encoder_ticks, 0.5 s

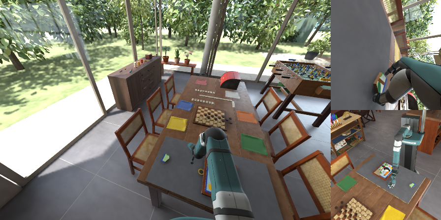R joints -1 73 90 -33 -49, 691 -2 789, 36 -44 -82, 79 62 1, 41, tips 15 8 125, 15 85 125, 6 44 74. Torso joints 749. Base. Camera 26 183 1715, 79 9 -61, 11 -99 0
2034,2880,3073,1673,1494,41,15,8,125,15,85,125,6,44,74,749,0,0,2048

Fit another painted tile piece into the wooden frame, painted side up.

2051,2841,3107,1671,1734,40,15,9,125,15,84,125,6,44,75,749,0,0,2048
